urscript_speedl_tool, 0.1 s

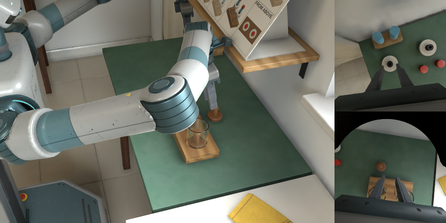R 151 789 956, 22 97 6, 28 0 -96, 38. L 104 848 1478, 13 99 1, 11 0 -99, 44. Base. Camera 1720, 1 66 75, 100 -1 0

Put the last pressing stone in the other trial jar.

speedl(in_tool([0.052, -0.115, 0.081, 0.01, 0.15, 0.02]), a=5) # right
rq_move(180) # right
speedl(in_tool([0.000, 0.000, 0.000, 0.00, 0.00, 0.00]), a=5) # left
rq_move(168) # left
set_base([0.000, 0.000, 0.00])
